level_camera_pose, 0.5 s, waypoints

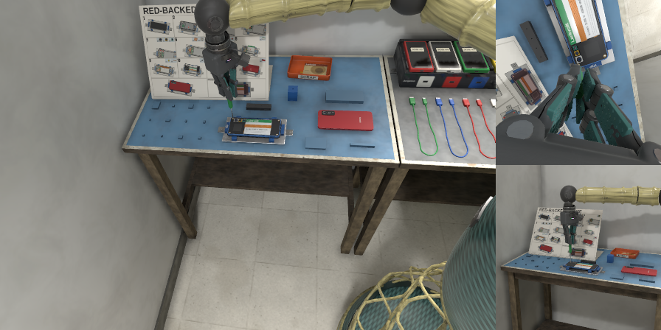R -117 625 729, 1 100 0, -70 1 -71, 6. Base. Camera 1585, -8 81 59, 100 9 0
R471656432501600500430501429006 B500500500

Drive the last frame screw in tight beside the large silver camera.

R470658432500600500403500524000
